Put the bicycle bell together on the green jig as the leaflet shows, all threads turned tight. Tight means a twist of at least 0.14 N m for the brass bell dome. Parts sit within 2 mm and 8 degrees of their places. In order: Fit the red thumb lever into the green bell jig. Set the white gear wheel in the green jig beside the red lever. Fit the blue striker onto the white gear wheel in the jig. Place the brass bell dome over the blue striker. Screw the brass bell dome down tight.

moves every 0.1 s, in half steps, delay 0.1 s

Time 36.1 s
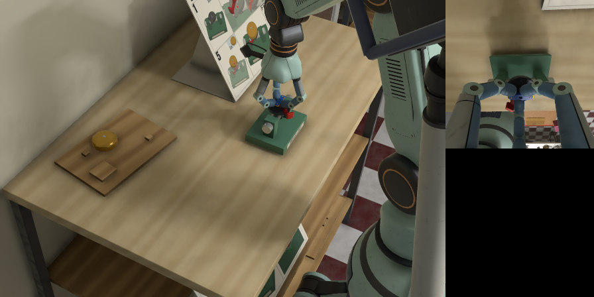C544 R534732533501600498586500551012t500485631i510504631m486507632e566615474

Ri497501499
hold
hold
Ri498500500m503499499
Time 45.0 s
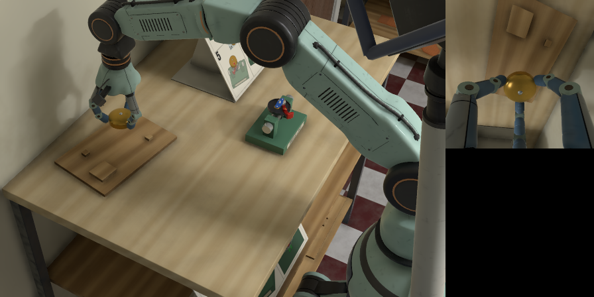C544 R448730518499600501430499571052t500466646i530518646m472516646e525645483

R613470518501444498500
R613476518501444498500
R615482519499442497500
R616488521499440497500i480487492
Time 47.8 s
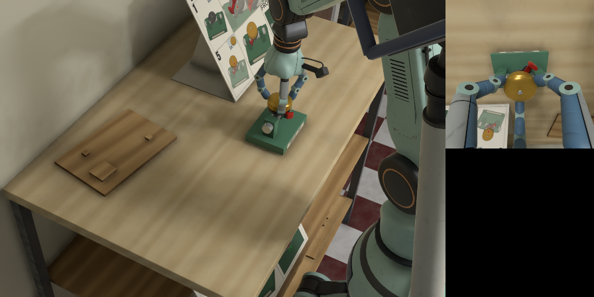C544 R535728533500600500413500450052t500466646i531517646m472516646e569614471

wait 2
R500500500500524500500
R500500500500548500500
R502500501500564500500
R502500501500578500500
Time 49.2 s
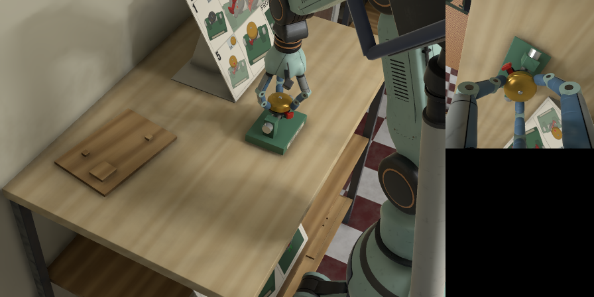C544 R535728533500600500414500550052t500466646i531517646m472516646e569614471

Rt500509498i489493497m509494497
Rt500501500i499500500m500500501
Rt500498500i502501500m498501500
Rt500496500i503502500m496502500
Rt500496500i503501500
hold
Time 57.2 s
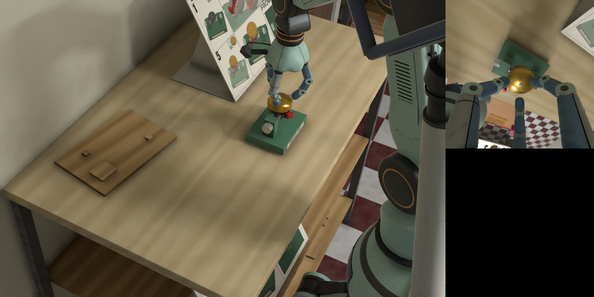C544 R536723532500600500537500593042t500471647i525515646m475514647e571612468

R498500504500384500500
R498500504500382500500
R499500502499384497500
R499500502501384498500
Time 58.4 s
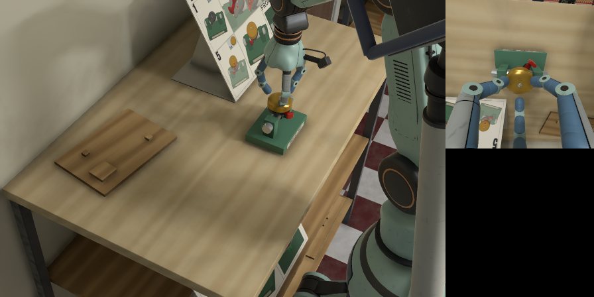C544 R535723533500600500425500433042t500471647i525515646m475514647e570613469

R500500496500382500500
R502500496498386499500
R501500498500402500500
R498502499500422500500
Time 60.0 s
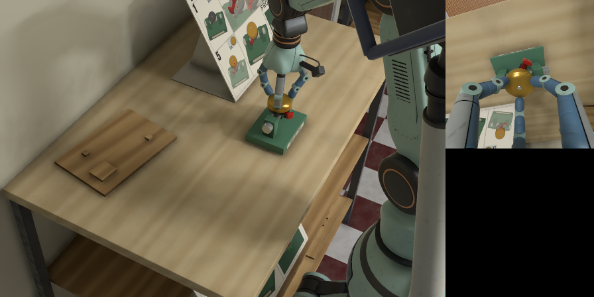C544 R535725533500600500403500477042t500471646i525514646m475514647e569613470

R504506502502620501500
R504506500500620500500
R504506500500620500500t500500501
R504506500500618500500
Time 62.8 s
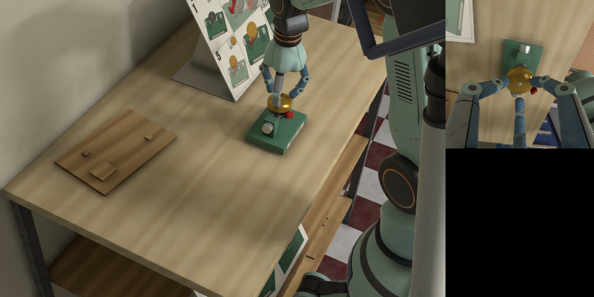C544 R535723532500600500573500432042t500471646i525514646m475514647e570612468

R503500499500392500500
R502500501500386500500
R502500501500382500500
R502500501500380500500
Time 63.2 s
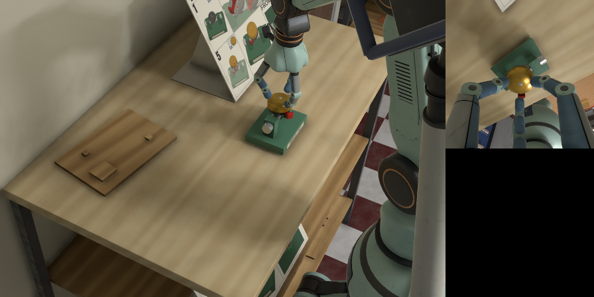C544 R536723531500600500600500506042t500471646i525514646m475514647e571612468

R504500502501382498500
R503500504501384498500
R501500503498382499500
R501500503498384499500
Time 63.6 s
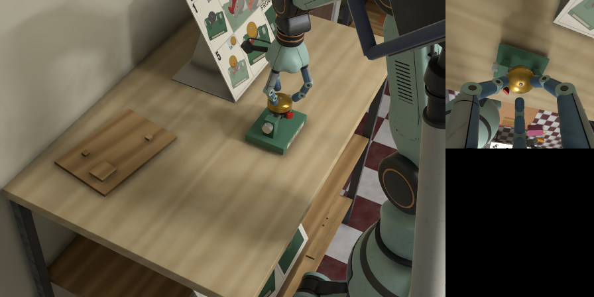C544 R536723532500600500557500582042t500471646i525514646m475514647e571612468

R501500503500382500500
R499500502500382500500
R499500502501384498500
R498500504501384498500
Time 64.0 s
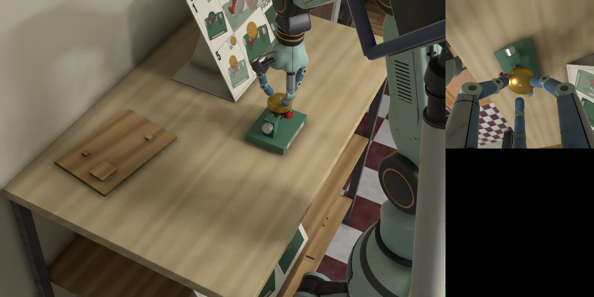C544 R536723532500600500472500596042t500471646i525514646m475514647e570612469

R496500503500382500500
R497500501500384500500
R497500501501382498500
R497500501501384498500
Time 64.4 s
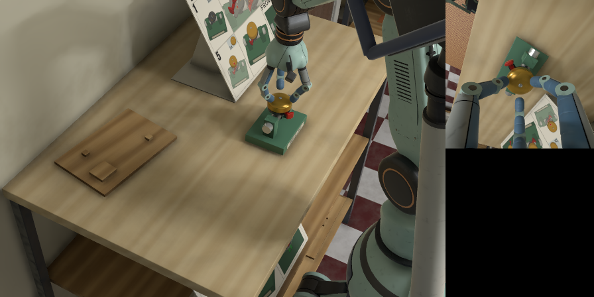C544 R536723533500600500407500538042t500471646i525514646m475514647e570613469

R498500499498382499500
R496500498498382499500
R496500498501382498500
R499500497501384498500
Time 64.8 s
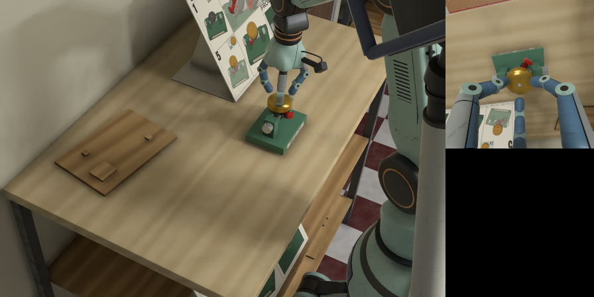C544 R535723533500600500413500451042t500471646i525514646m475514647e570613469

R499500497500384500500
R499500497500384500500
R499500497500384500500
R501500498500400500500
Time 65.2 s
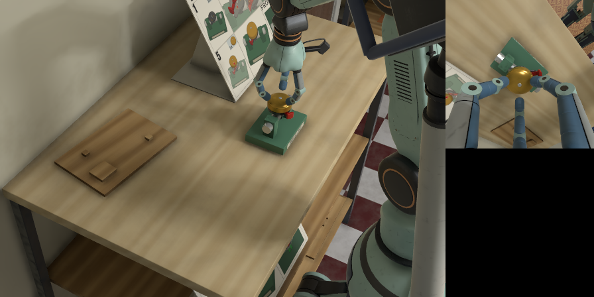C544 R535723532500600500483500401042t500471646i525514646m475514647e570613469

R501502498500422500500
R501512498500456500500
R501518498500490500500
R500514500500530500500
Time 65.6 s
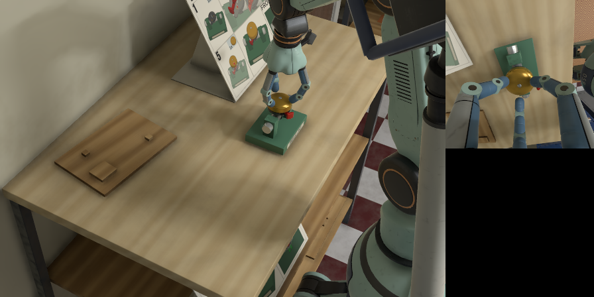C544 R535725532500600500531500405042t500471646i525514646m475514647e570613469

R499506502500566500500
R498506504500594500500t500500501
R500506504500610500500i500500501
R501506503499618502500
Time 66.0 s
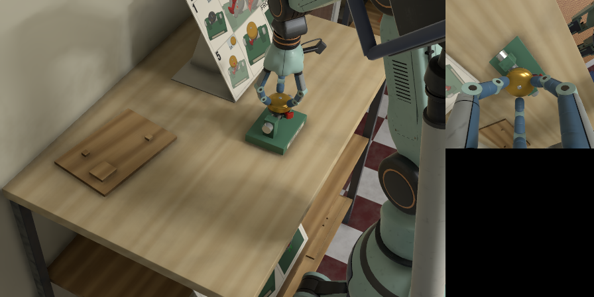C544 R535726532500600500478500403042t500471646i526515646m475514647e569613470

R501506503499620502500
R504506502500622500500
R504506502500620500500
R504506502501618503500
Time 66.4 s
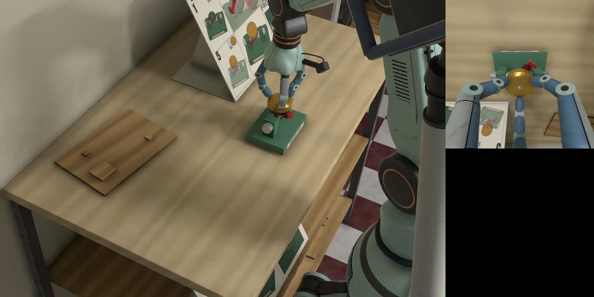C544 R535726533501600500410500457042t500471647i525515646m475514647e569613470

R504506502501618503500t500499500
R504506500500618500500
R503506499500620500500i499499501
R503506499500618500500
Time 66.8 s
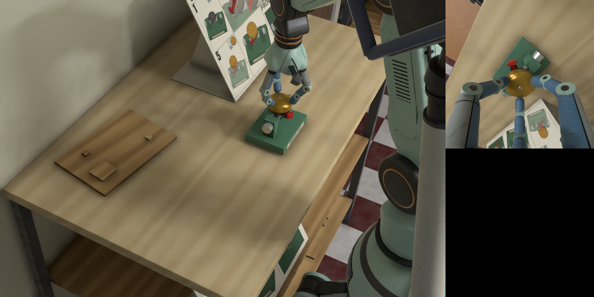C544 R535726533500600500410500543043t500471647i526515646m475515647e569613470

R504506500500620500500
R504506500500622500500
R504506497500620500500
R504506497500622500500i497500500
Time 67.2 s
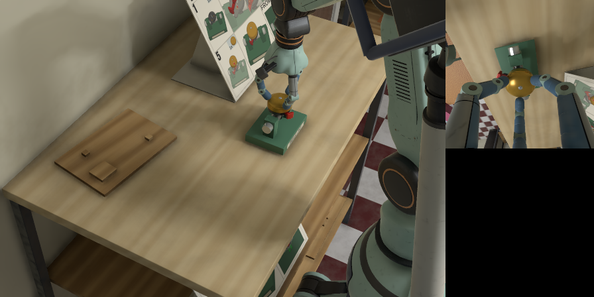C544 R536726533499600500478500597044t500470647i527514647m475514647e570613470

R502506496498618499500
R502506496498620499500i496501500
R502506496498620499500t500501500i495501500
R502506496498620499500
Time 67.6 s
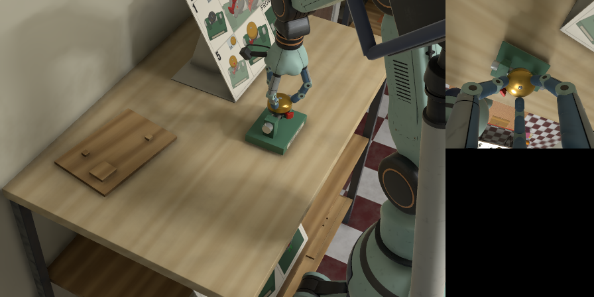C544 R536726532499600501562500579044t500470647i527514647m475514647e570613469

R500506496498620499500
R500506496498620499500i495501500
R500506496497618501500
R499506497499618502500
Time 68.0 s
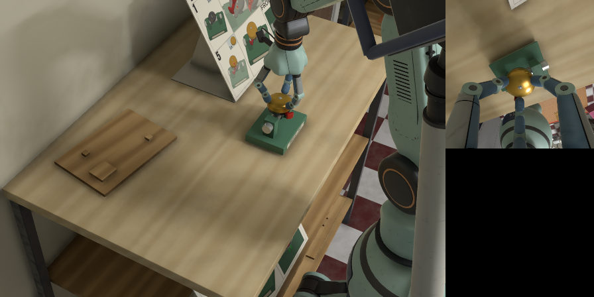C544 R535726532500600501600500502043t500470647i526514647m475514647e570613469

R497506496498618499500i495501499
R497506496497602501500t500502499
R498504499497582501500
R499494497498546499500
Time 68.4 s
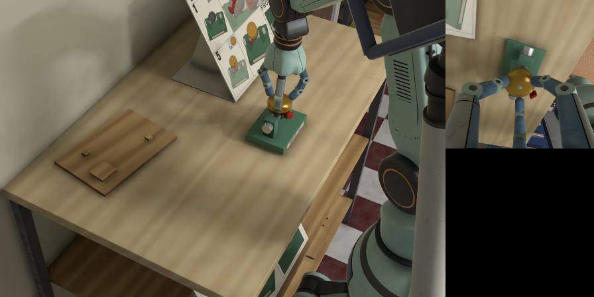C544 R535726532500600501570501429043t500470647i525515647m475514647e570613469

R499486497500518500500
R500488500i498499500
Rt500499500i502499500
Ri503499501
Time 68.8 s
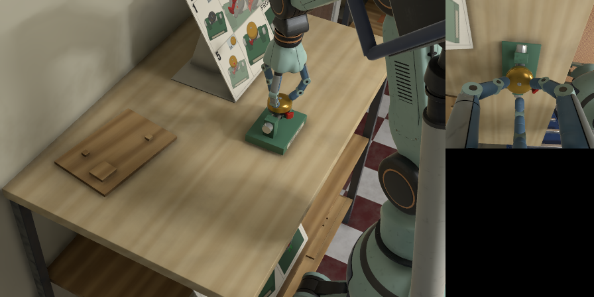C544 R535724532500600500560500420040t500472646i522515646m475514647e570612468

hold
R500500500500494500500i502500500
R501500498500468500500
R501500498500438500500
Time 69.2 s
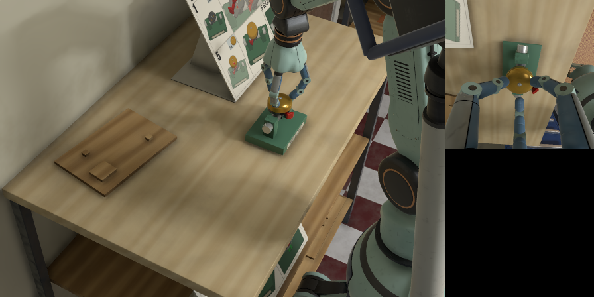C544 R535724532500600500564500423042t500471646i524514647m475514647e570612468

R501500498500410500500
R503500499498392499500
R502500501501382498500
R502500501500382500500
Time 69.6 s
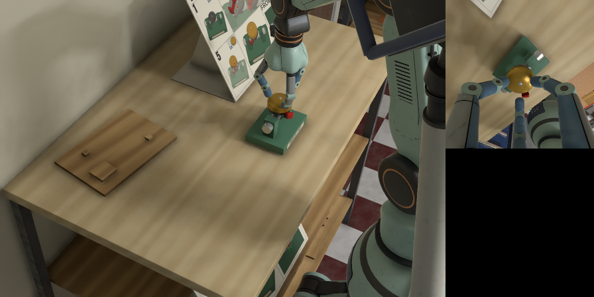C544 R535724531500600500599500484042t500471646i525515647m475514647e570612468

R502500501500382500500
R504500502500382500500
R504500502501384498500
R501500503501384498500
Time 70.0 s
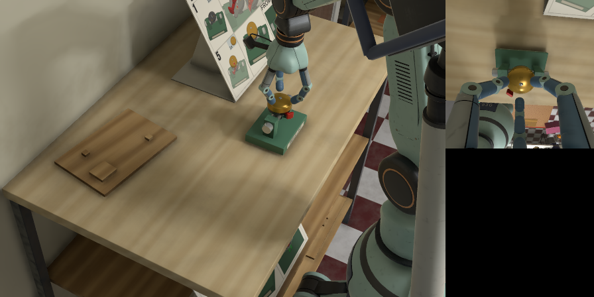C544 R536724532500600500573500568042t500471646i525515646m475514647e571612468

R501500503500384500500
R500500504498384499500
R498500504499384497500
R499500502500382500500
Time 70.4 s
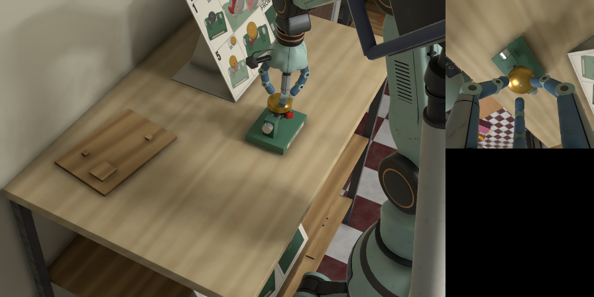C544 R536724532500600500493500600042t500471646i525515646m475514647e570612469

R499500502500384500500
R499500502500382500500
R497500501501380498500
R497500501501384498500
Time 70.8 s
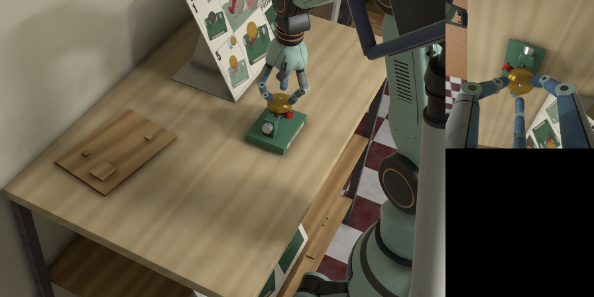C544 R536724533500600500425500566042t500471646i525515647m475514647e570613469

R496500500500382500500
R496502500498382499500
R498500499501384498500
R498500499501384498500
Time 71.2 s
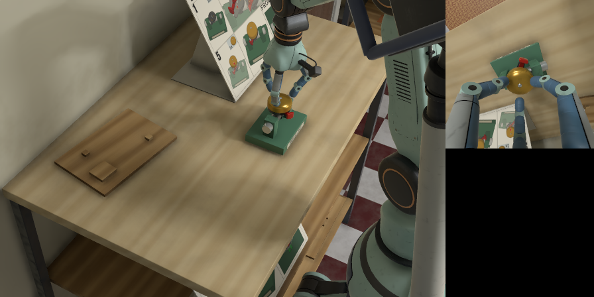C544 R535724533500600500404500471042t500471646i525515646m475514647e570613469

R499500497500384500500
R499500497500382500500
R499500497500382500500
R499500497501388498500
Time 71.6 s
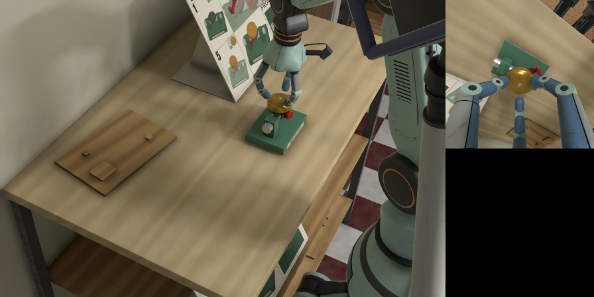C544 R535724532500600500462500407042t500471646i525515646m475514647e570613469

R499500497501402498500
R501502498500422500500
R501510498500454500500
R501518498500492500500
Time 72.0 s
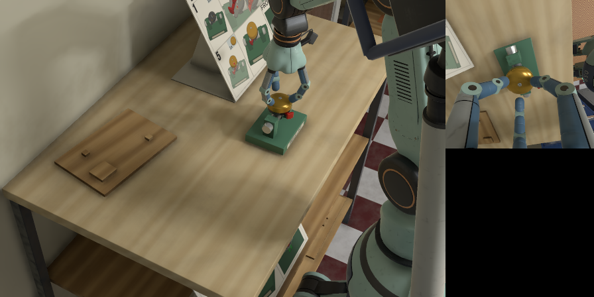C544 R535724532500600500529500404042t500471646i525515646m475514647e570613469

R500514500500530500500
R499506502500564500500
R501506503499592502500t500500501
R501506503499610502500t500501500i497499500m504498499
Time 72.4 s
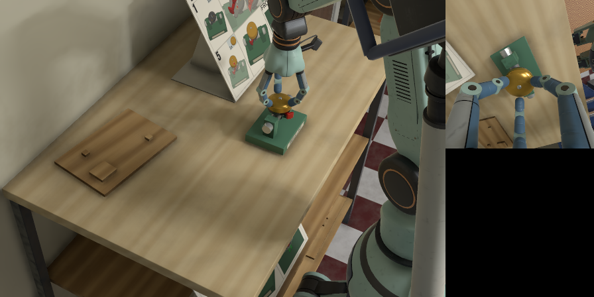C544 R535726532500600500499500400043t500471646i525515646m475514647e569613470

R501506503499620502500t500505499i494496498m508496497
R501506503500620500500i494496498
R503506504500620500500t500504499
R504506502499620502500t500502500i495497499m504497499
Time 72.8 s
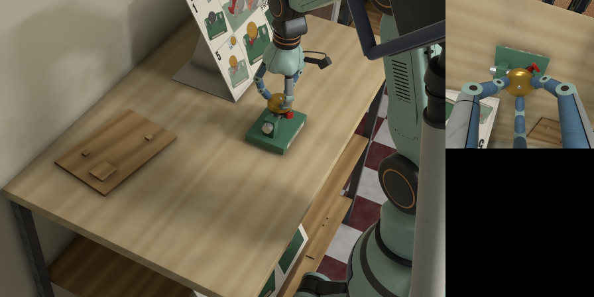C544 R535726532500600500430500429040t500472646i525515646m477514646e569613470

R504506502499620502500t500501500i497497499m503498499
R504506500500618500500t500500499i498498500m502498500
R504506500500620500500t500499500m501499500
R505506498500620500500i499498500
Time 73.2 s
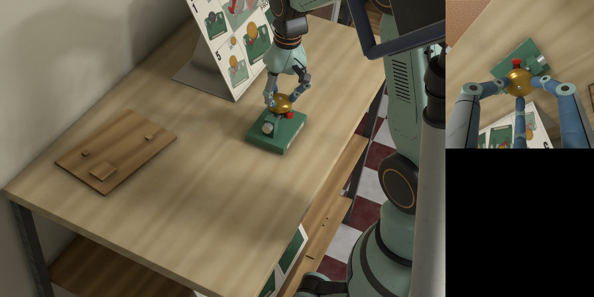C544 R535726533500600500402500522040t500473645i525515646m477514646e569613470

R505506498500618500500t500501500i497497499m503497499
R505506498499618502500t500502500i496496499
R506506496499620502500
R504504495498618499500t500501500i496497499
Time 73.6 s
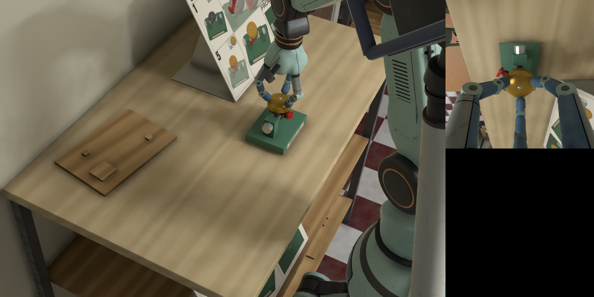C544 R536726533499600501447499585040t500473646i525515646m478515646e570613470

R503506495498620499500
R503506495500618500500t500499500i497498499m501497499
R503506495499620502500m500498499
R500506496497618501500t500499500i498499499m499498500
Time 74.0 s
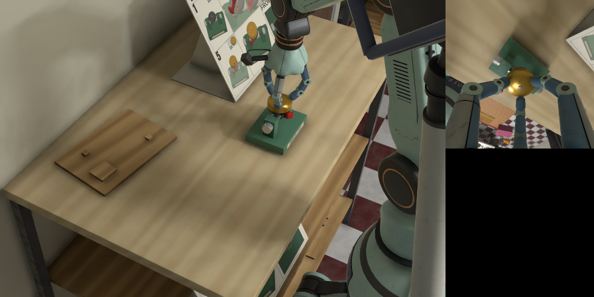C544 R536726532500600501543499590040t500473646i526515646m478515646e570613469

R500504496498618499500t500501500i495497499m501497500
R498504495500620500500t500503499i492496498m504496499
R498504495499618502500
R497504496499620502500
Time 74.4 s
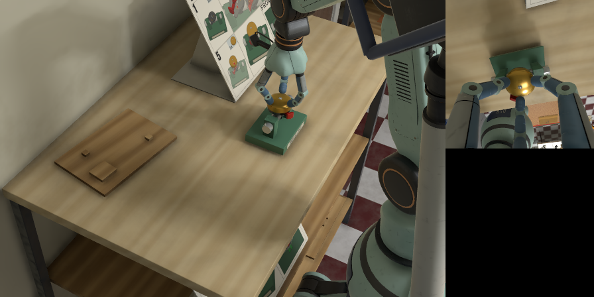C544 R536726532500600501597500523039t500473645i527515646m478513646e570613469

R496504498498620499500
R496504498498616499500
R498504499499604502500t500502500i493497498
R498504499499582502500i494497498m503498499
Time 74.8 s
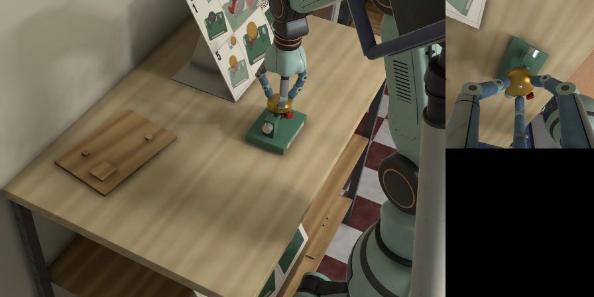C544 R535726532500600500581500441039t500473645i526514646m478512646e570613469

R498494499500548500500t500502500m503499499
R498486499t500501500i495498499
R500488500500504500500i497499500m500501500
Rt500497501i503502502m495503502
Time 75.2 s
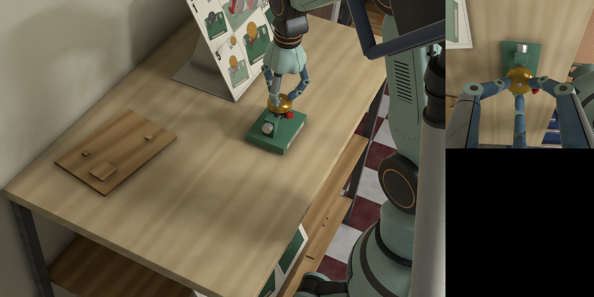C544 R535724531500600500560500420033t500474646i521512645m480511645e570613469

hold
hold
R500500500500472500500t500488500i511506500m488507500
R500500500500440500500i510506500
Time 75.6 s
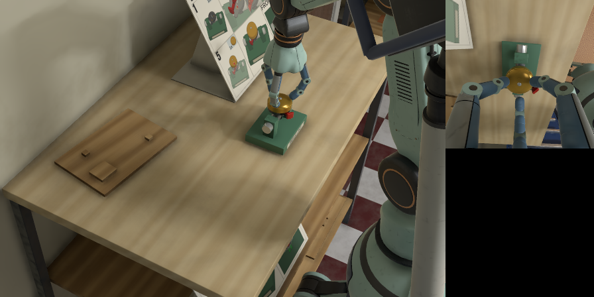C544 R535724532500600500563500422041t500471646i525514647m476514647e570612468

R501500498500420500500t500491500
R503500499500404500500
R503500499501396498500
R502500501501396498500
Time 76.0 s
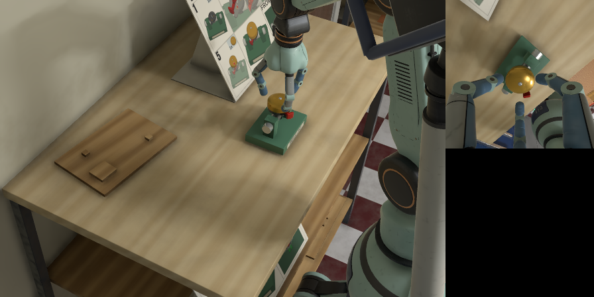C544 R535724531500600500597500476064t500460646i534520647m465520646e570612468

R502500501500398500500
R504500502498396499500
R504500502498398499500
R501500503500396500500
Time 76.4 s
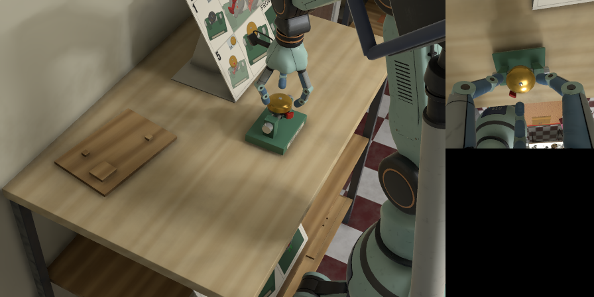C544 R536724532500600500585500552064t500460646i534520647m465520646e570612468

R501500503500398500500
R501500503500400500500
R499500502500412500500
R499502502501432498500
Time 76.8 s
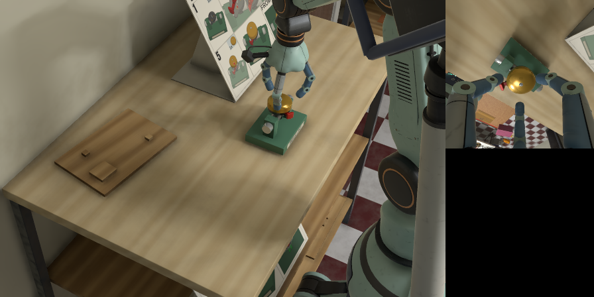C544 R536724532500600500525500597064t500460646i534520647m465520646e570612469

R500510500501460498500
R500516500500486500500
R500520500
R500520500
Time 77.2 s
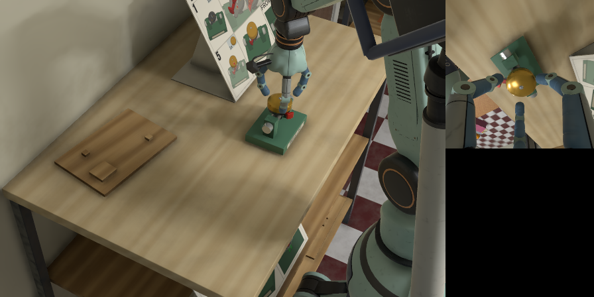C544 R536726532500600500500500600064t500460646i534520647m465520646e570613469

R500514500
R500508500
hold
hold
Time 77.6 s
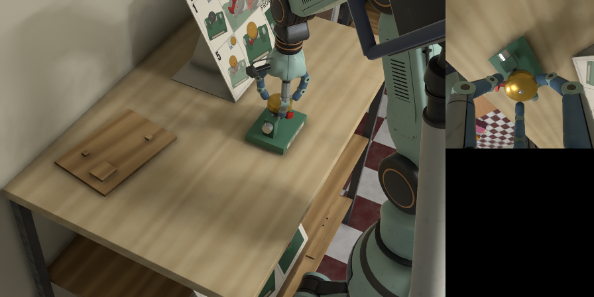C544 R536729532500600500500500600064t500460646i534520647m465520646e569613471

hold
Rt500505500i495497500m504498500
hold
Rt500505500i499500500m504498500
Rt500505500i501500499m504497500
Rt500505500m504497500
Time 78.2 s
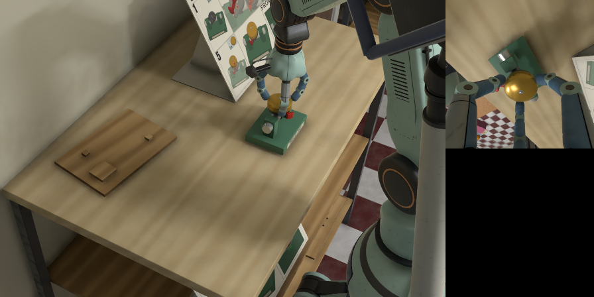C544 R536729532500600500500500600058t500465647i533519647m468518646e569613471

Rt500499500m504498500
Rm501500500
Rt500505499i495497499m504498499
Rt500510498i490494498m509495497
Rt500512497i486492497m513493496
R500500500500510500500m512493496
